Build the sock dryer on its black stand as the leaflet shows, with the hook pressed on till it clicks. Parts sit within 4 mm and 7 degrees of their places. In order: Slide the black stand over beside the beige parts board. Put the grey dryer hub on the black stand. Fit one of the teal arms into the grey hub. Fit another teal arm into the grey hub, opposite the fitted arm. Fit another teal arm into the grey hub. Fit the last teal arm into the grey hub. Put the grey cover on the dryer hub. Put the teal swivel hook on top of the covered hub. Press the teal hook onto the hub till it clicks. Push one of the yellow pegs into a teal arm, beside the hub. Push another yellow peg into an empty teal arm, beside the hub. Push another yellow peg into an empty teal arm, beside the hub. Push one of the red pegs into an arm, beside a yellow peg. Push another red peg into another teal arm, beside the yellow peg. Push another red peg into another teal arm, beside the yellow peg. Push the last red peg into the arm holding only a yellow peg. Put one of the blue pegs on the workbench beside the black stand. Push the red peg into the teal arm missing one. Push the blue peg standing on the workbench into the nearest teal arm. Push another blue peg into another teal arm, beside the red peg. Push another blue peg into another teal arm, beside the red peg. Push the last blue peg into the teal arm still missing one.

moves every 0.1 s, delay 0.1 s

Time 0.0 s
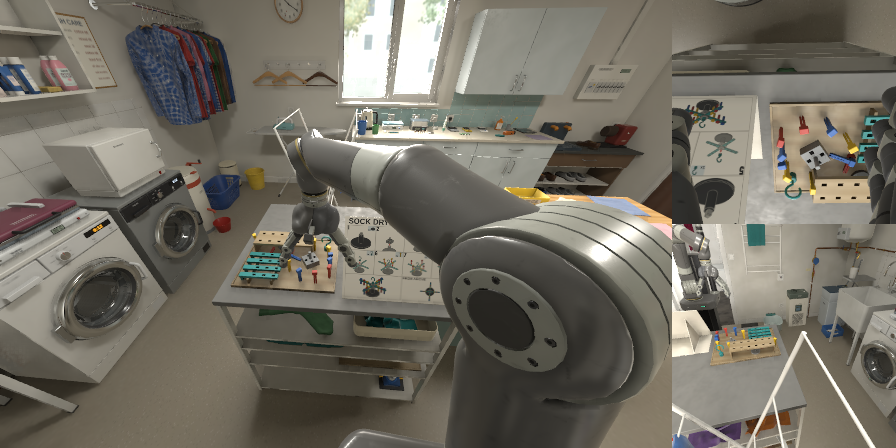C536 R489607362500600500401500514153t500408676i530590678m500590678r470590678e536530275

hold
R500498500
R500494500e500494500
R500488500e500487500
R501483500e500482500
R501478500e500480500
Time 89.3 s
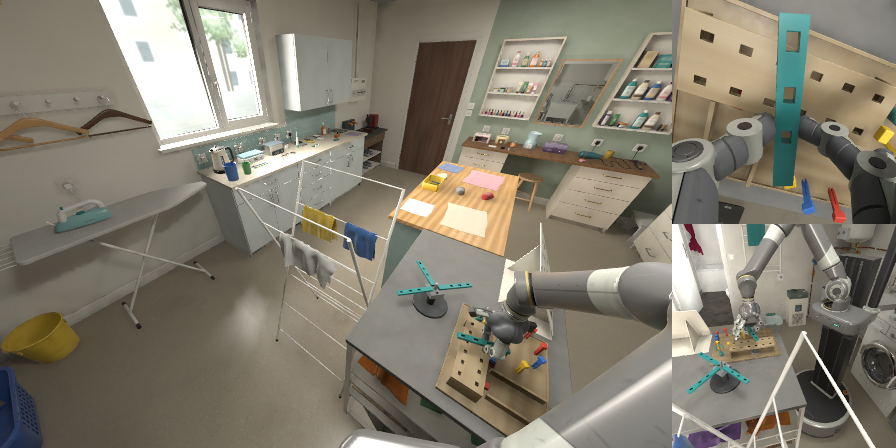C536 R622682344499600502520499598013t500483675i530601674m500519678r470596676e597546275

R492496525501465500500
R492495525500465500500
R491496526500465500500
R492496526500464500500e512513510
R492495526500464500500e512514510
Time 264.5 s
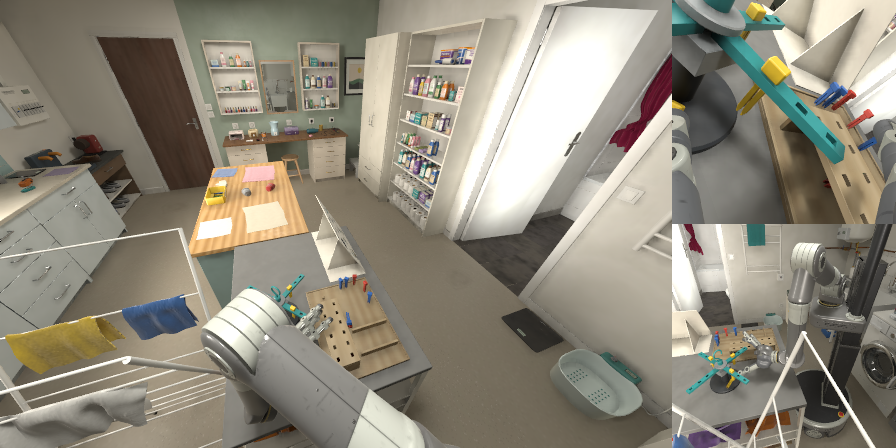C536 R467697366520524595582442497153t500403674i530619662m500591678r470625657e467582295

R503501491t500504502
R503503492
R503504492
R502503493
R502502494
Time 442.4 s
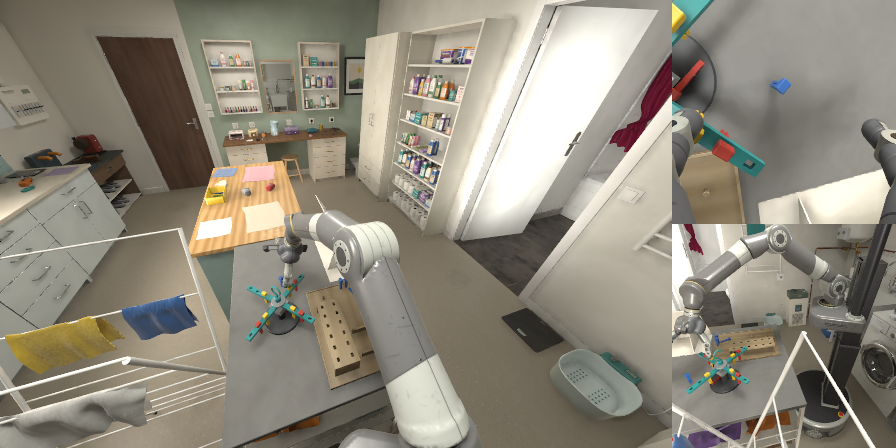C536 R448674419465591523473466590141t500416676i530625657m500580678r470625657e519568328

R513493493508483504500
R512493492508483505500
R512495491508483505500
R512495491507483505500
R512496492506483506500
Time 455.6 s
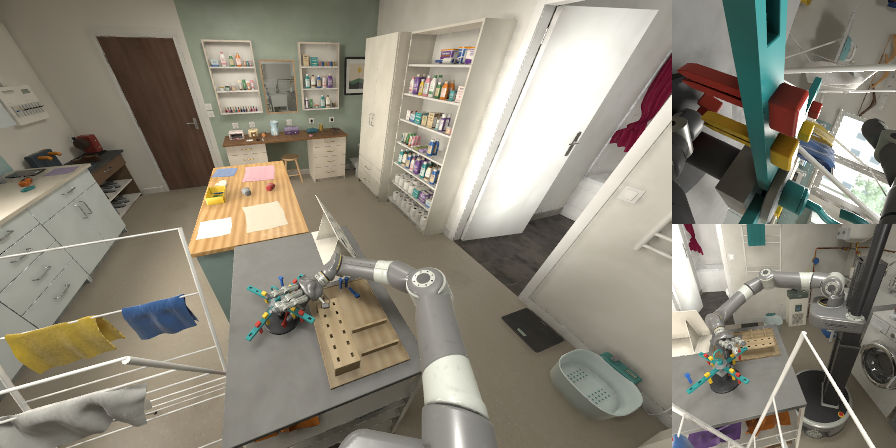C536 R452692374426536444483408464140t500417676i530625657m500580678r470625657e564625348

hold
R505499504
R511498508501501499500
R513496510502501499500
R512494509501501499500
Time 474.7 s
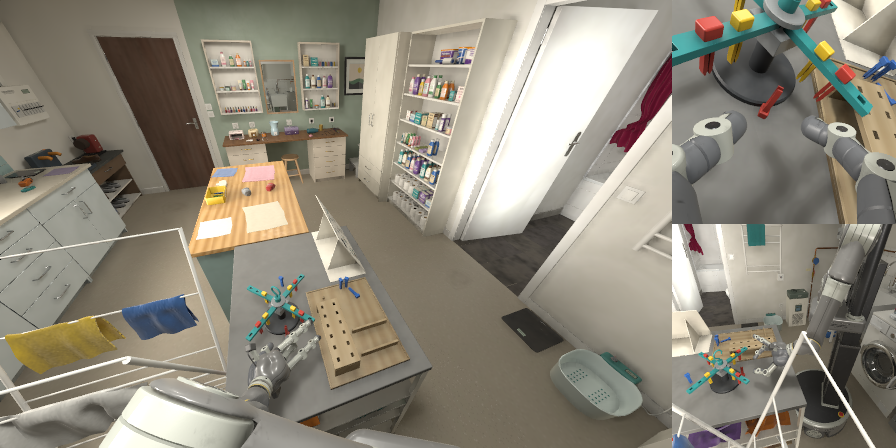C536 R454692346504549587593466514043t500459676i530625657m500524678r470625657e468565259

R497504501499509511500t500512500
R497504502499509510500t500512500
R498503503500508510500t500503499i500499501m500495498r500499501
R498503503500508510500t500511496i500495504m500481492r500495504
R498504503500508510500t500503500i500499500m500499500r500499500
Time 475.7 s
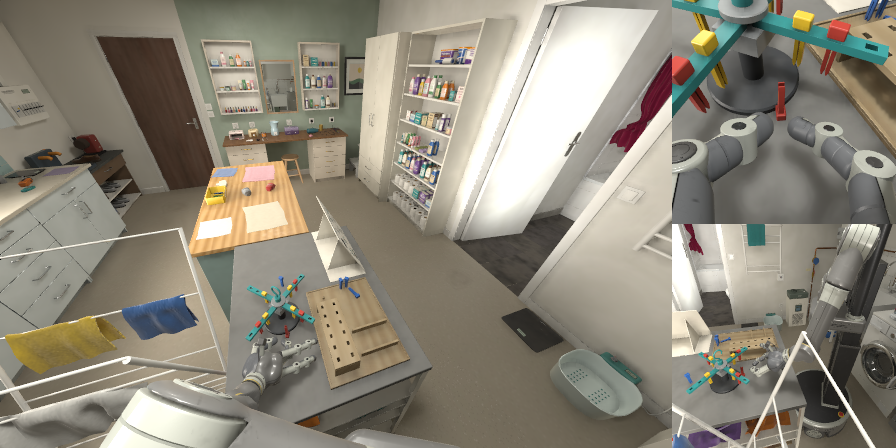C536 R451696349511552585599503485018t500478676i530625657m500518677r470625657e465569261

R500503505
R500503505
R500502505
R500502505
R500502505
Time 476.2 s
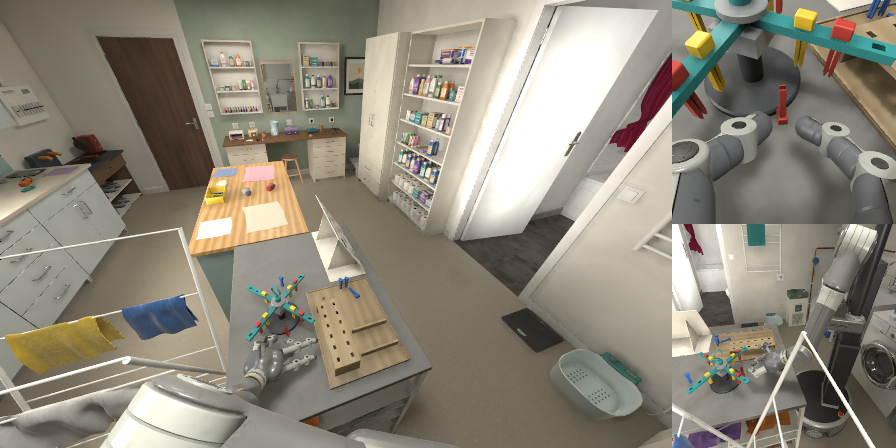C536 R451698352511552585599502485020t500478676i530625657m500520678r470625657e464571262

R500502505
hold
hold
hold
hold
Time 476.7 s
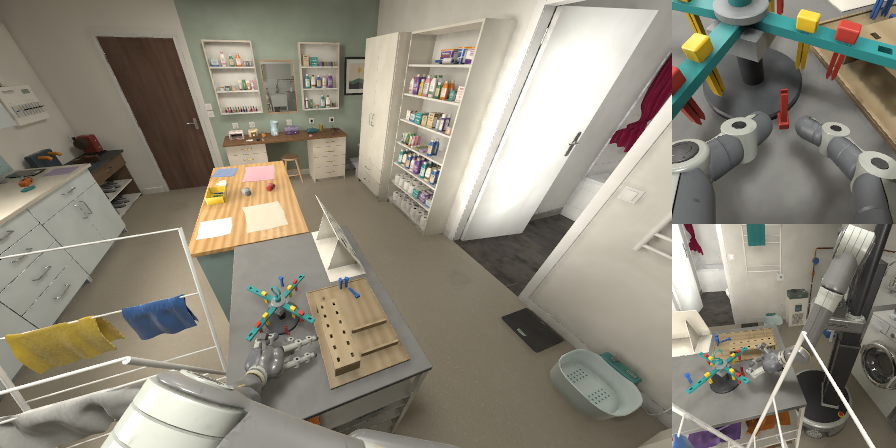C536 R451699353511552585599502485020t500478676i530625657m500520678r470625657e463571263

R501504506
R502508512e494510503
R503509516e494511505
R502509515500500501500e495510509
R502508514
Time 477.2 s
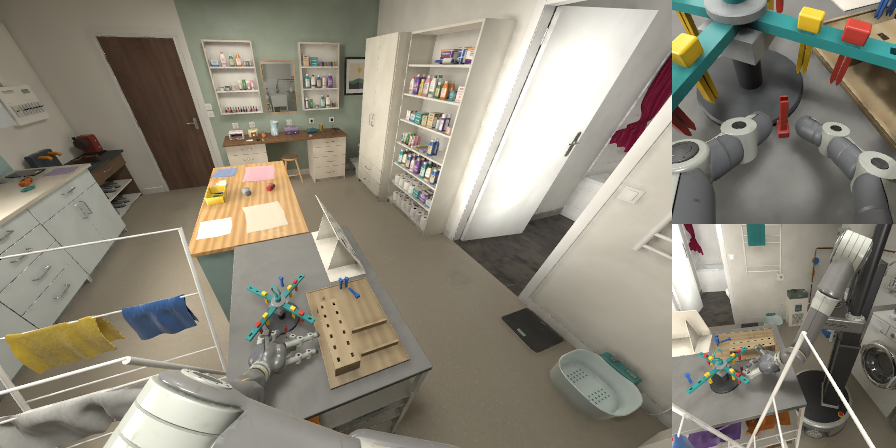C536 R452703359511552585599503485020t500478676i530625657m500520678r470625657e461576266

R502507512
R502506509
R501504507
R501502504
hold
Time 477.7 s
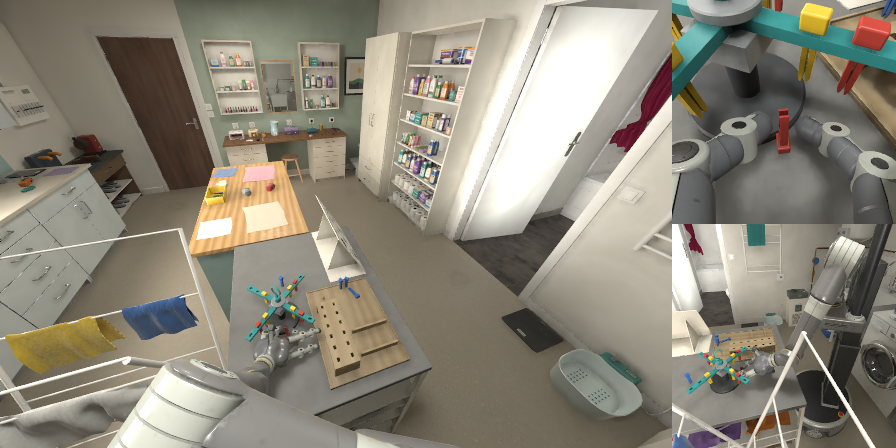C536 R453706364511552585599503485020t500478676i530625657m500520678r470625657e460579269

hold
Rt500505500m500496500
Rt500506500m500495500
Rt500506500m500495500
Rt500506500m500495500
Rt500506500m500495500
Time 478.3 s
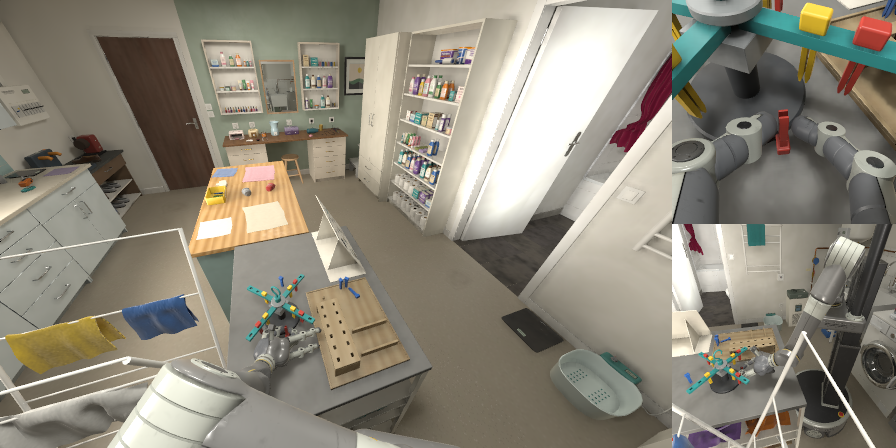C536 R453706364511552585599503485009t500483676i530625657m500516678r470625657e460579269

Rt500506500m500495500
Rt500503498i500499501m500495498
R500500500t500509495i500495504m500485493r500495504
Rt500514493i500493506m500476488r500493506
Rt500516492i500493506m500475487r500493506
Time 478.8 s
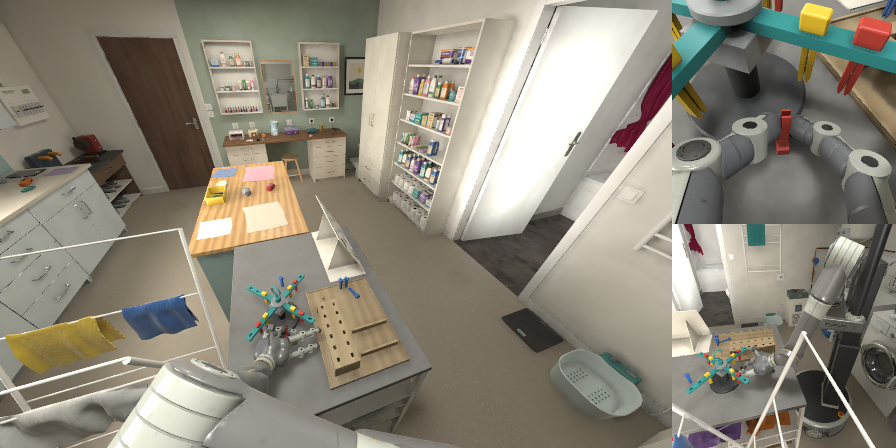C536 R453706364511552585599503485003t500487676i530622659m500512678r470622659e460579269

Rt500516492i500492506r500492506
R500498499i500492506r500492506
R500497498t500516493i500492506m500475488r500492506
R499495492i500492505r500492505
R498493485i500492505r500492505
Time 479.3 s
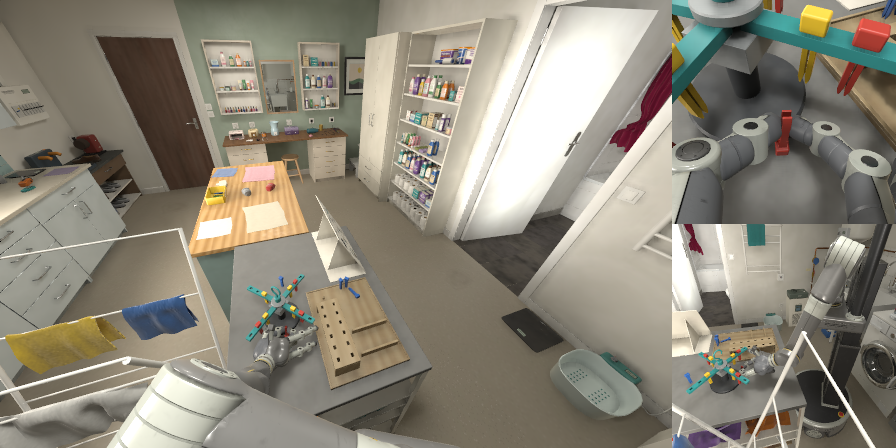C536 R453705363511552585599503485001t500487675i530611668m500512677r470611668e460578268

R497491481i500494504r500492505
R498491481i500493504r500492504
R498492481i500496502
R497491482
R498488482i500498501r500496502
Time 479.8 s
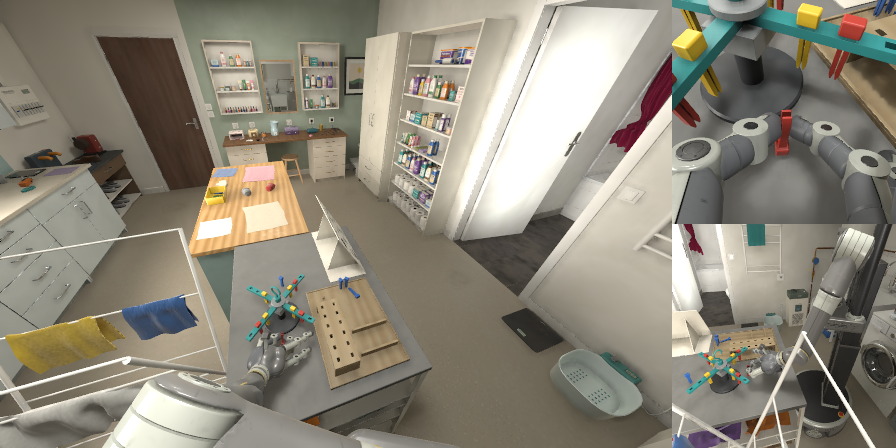C536 R451700353511552585599503486002t500487675i530600674m500512677r470599675e463572261

R499485485
R499486489
R499489492
R499494496
R500498499
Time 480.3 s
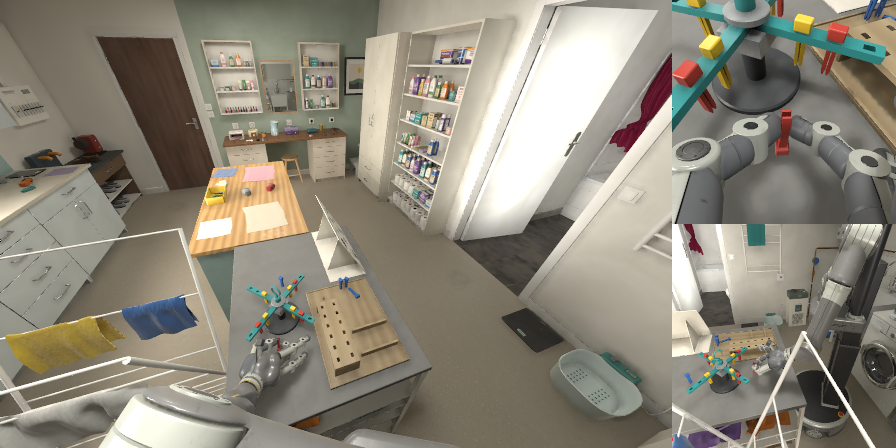C536 R450693346511552585599503485002t500487675i530599675m500512677r470595676e467566258

hold
hold
R500487499
R500474499
R500466498
R501464498e528472504
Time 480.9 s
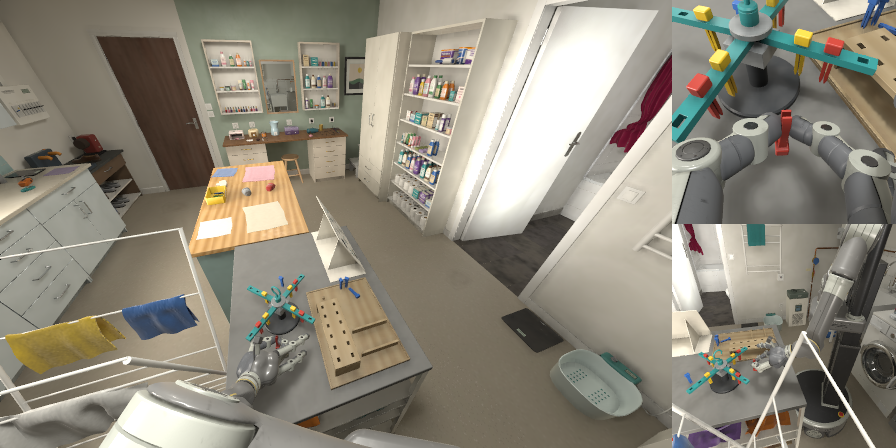C536 R450686346511552585599503485001t500487675i530599675m500512677r470595676e473558258

R504468501498496499500e534470513
R509475507495492499500e538470516
R513481512492487499500e541470515
R516486513490483499500
R518488514489481498500
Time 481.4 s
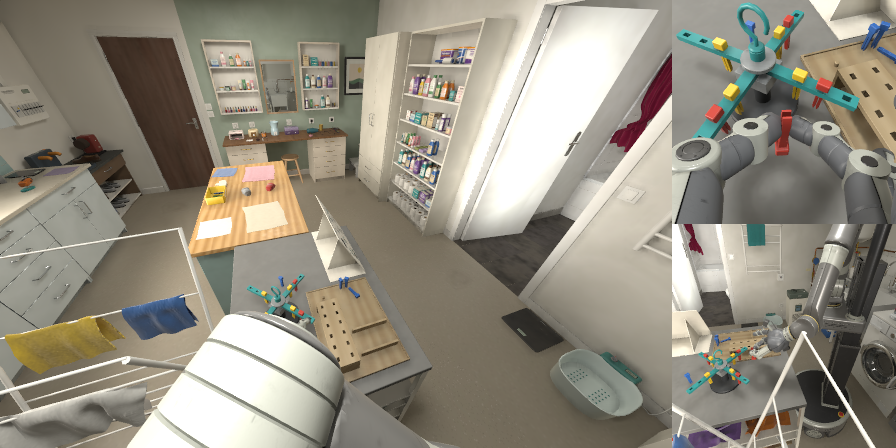C536 R454671349499560580600501501001t500487675i530599675m500512677r470595676e495541265

R520488516490480497500
R520488517491480496500
R520489516492479494500
R519491515494479493500
R518492515495479492500
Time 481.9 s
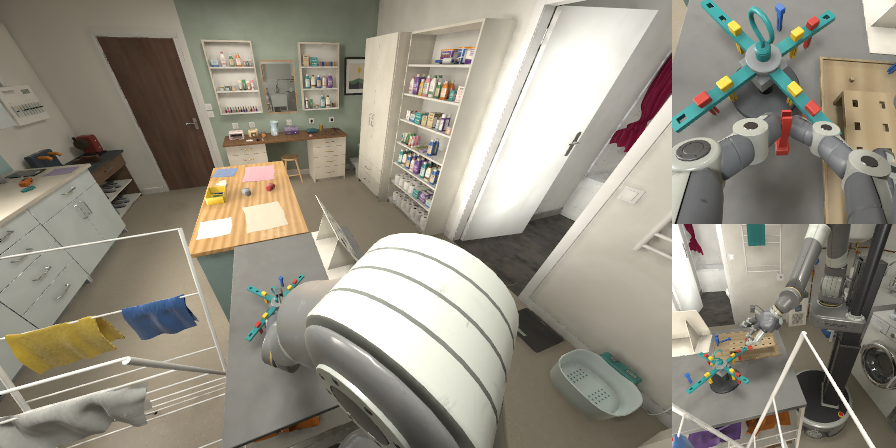C536 R464665357477573564592495539001t500487675i530599675m500512677r470595676e517533271

R517494515496480490500
R515496513497482490500
R514497512498482490500
R515498514498479486500
R518499517498475481500
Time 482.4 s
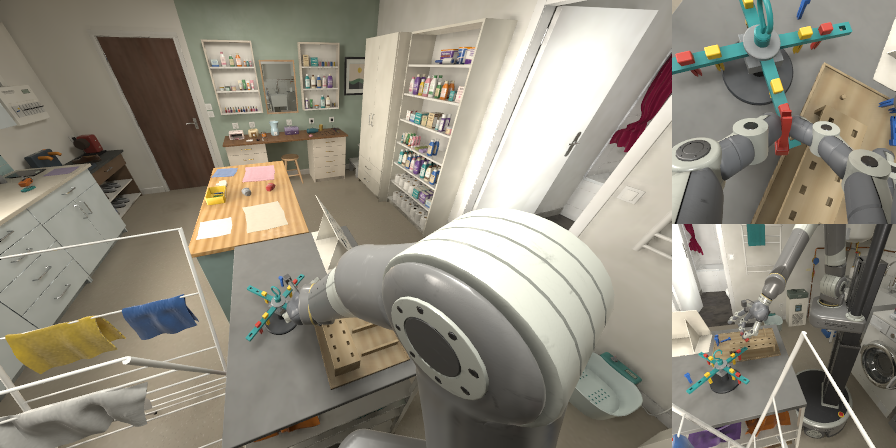C536 R473663364471582550569482570001t500487675i530599675m500512677r470595676e526531276

R517500517498472478500
R517502517497472477500
R517503516497474476500
R516505515498475475500
R514506514498475474500
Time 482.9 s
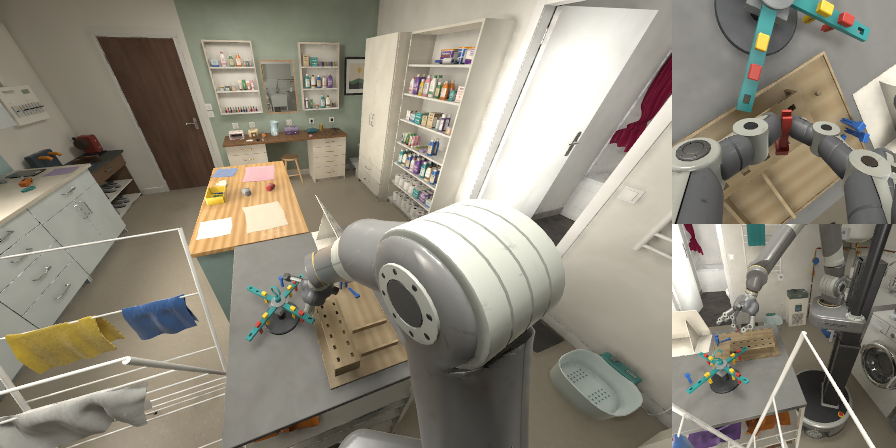C536 R483664373487593534512467594001t500487675i530599675m500512677r470595676e521535283

R513506514498476473500
R512507514498477473500
R511507512498478473500
R509509509498481475500
R506511507500485479500
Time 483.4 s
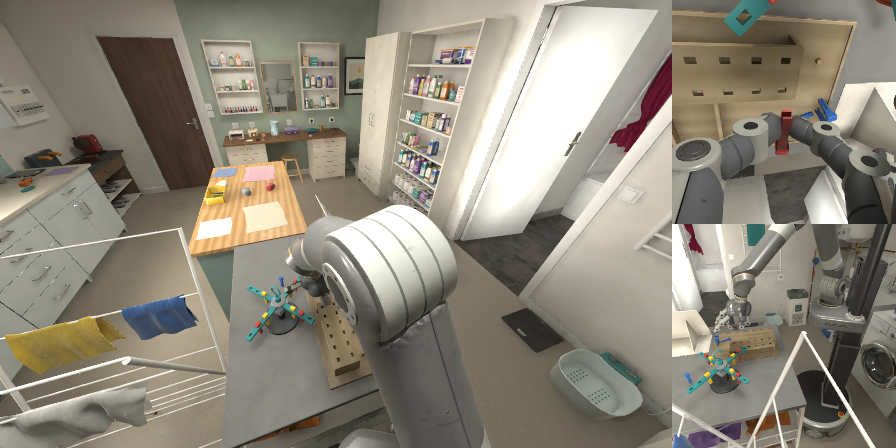C536 R491668380521593531455481587001t500487675i530599675m500512677r470595676e508542290

R503520505501491487500
R502531502
R501538501
R500538500500500500500
R499529499
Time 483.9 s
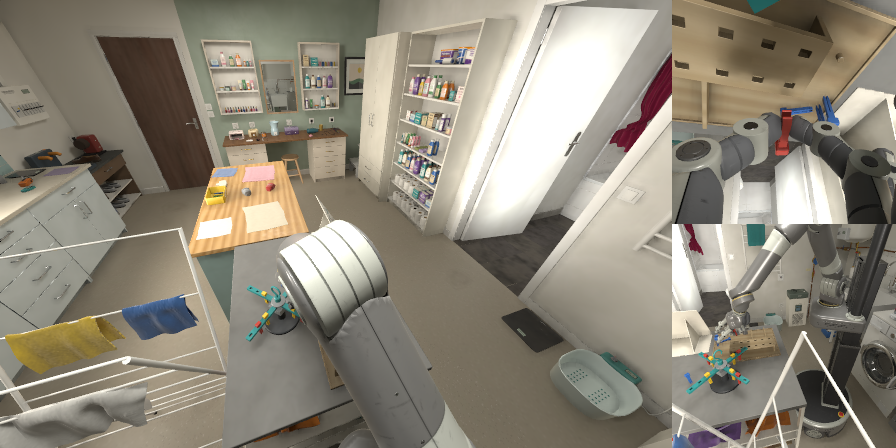C536 R493683382532589534444489582001t500487675i530599675m500512677r470595676e496552296

R499519499
R500510499
hold
hold
hold
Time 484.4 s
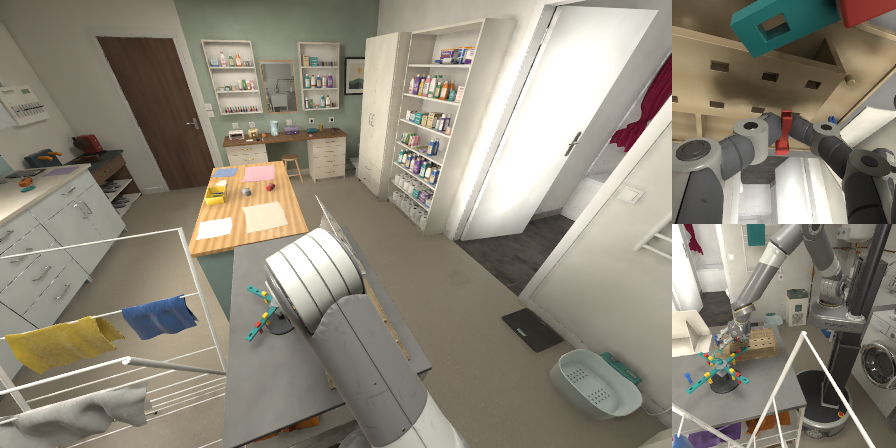C536 R493691382532589534444489582001t500487675i530599675m500512677r470595676e494554298

R500506500500500501500
R500512501
R500512501500500501500
R499508500
R500506499
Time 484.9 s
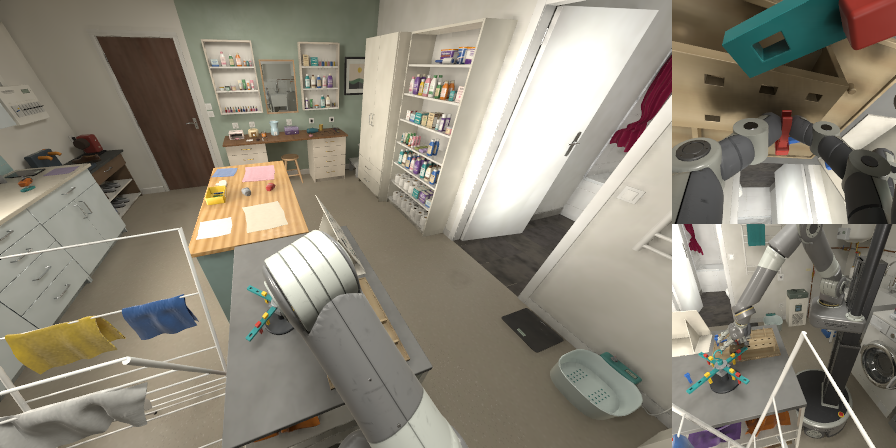C536 R493695382531589534444488582001t500488675i530599675m500512678r470595676e492557300

R500505500
hold
Rt500511495i500499500m500480490
Rt500504499i500499500m500493498
Rt500499500i500501500m500501500
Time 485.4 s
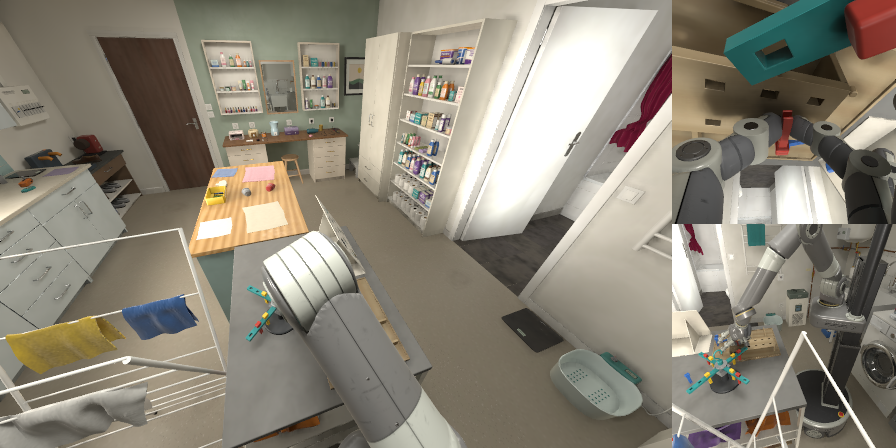C536 R493696383531589534444488582002t500488675i530598675m500513678r470595676e492557301

Rt500498500i500501500m500502500
Rt500496500m500502499
Rt500494500m500502499
R500503500t500487501i500512492m500508499r500514492
Rt500485502i500514491m500508500r500522487
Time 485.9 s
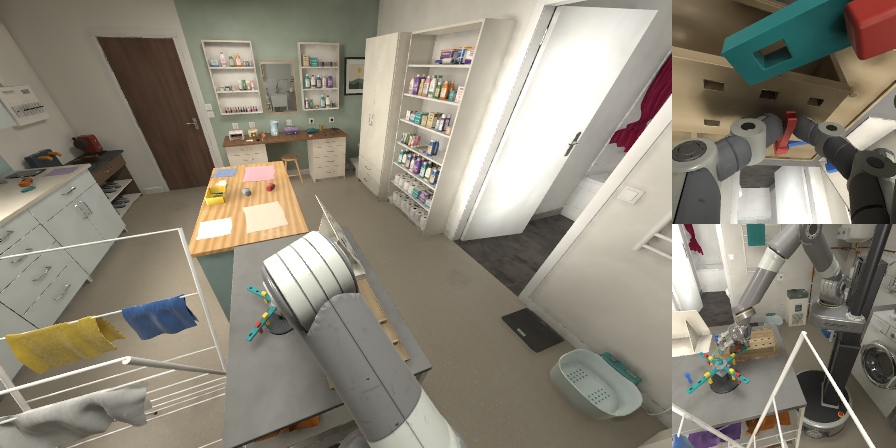C536 R493696383531589534444488582010t500486673i530601674m500518677r470598675e492557301

Rt500484503i500516490m500505501r500522486
Rt500484504i500515489m500501501r500515489
Rt500486504i500511491r500509493
Rt500486504m500499500r500506495
hold
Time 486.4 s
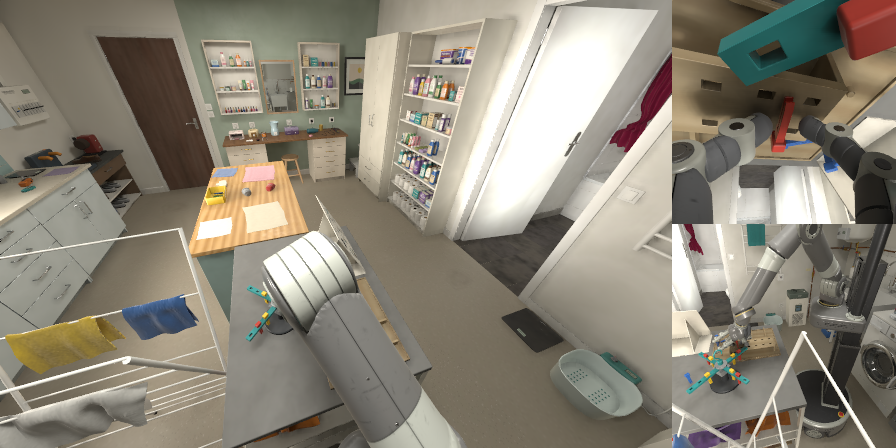C536 R492695383530589534444488582023t500476674i530619662m500523678r470624658e492557301

Rt500487504i500505496
Rt500487504r500501499
R502503498
R503495498t500487504i500504496
R502484499t500495503i500503497m500499500
R500473501t500508498i500501499m500491497r500500499
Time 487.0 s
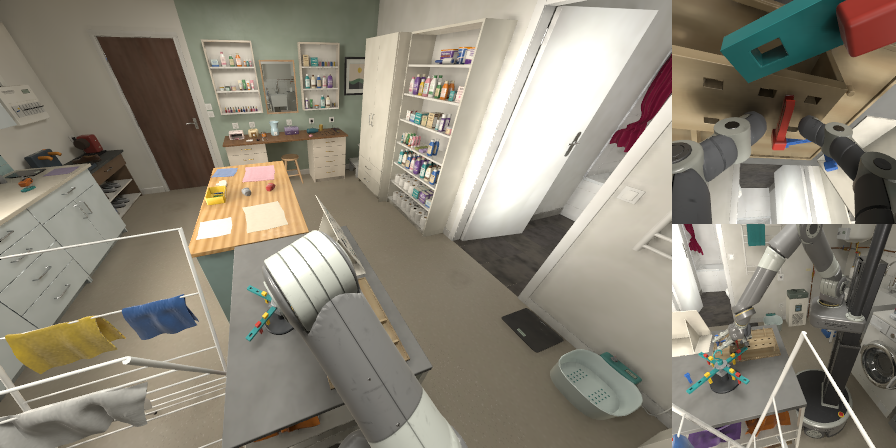C536 R493693382531589534444488582033t500467678i530622659m500523678r470623658e494555299

R499468501500502501500t500520493i500499501m500479492r500498502
R501475502500511503500t500507497i500503497m500497499r500502498
R503485504500522506500t500501500i500504496m500508503r500505496
R505490505500530508500
R506490505500534509500i500505496
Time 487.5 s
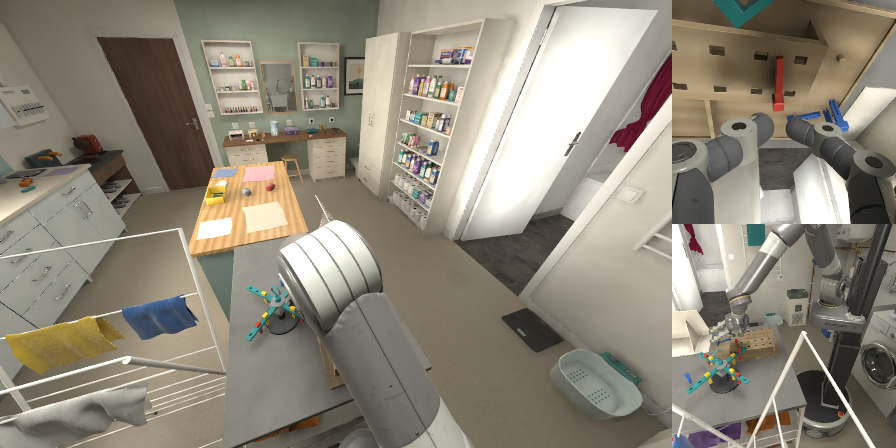C536 R493681383531591527465485593017t500478675i530621660m500517677r470623659e500551298

R506490504500535509500
R506491505500535509500i500503497
R506492505498536508500
R507492505497536508500
R507494506496535508500
